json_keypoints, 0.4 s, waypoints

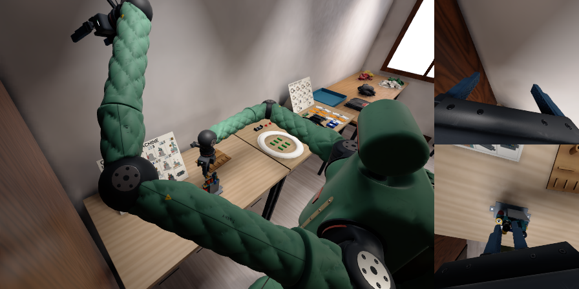R 662 -116 185, 0 0 -100, 9 -100 0, 22. L 1007 77 788, 87 18 -47, 7 -97 -24, 110. Base. Camera 297 570 950, 33 -73 -60, -89 -46 6
{"right": {"points": [661.8, -115.0, 305.0, 659.9, -94.5, 184.9, 663.7, -136.6, 185.1]}, "left": {"points": [902.8, 55.8, 843.4, 1011.5, 14.0, 772.2, 1002.3, 140.0, 803.0]}, "base": [0.0, 0.0, 0.000]}

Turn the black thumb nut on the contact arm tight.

{"right": {"points": [661.5, -115.0, 304.2, 644.9, -101.5, 184.2, 678.2, -128.5, 184.2]}, "left": {"points": [902.9, 55.7, 843.5, 1011.5, 13.9, 772.2, 1002.4, 139.9, 802.9]}}
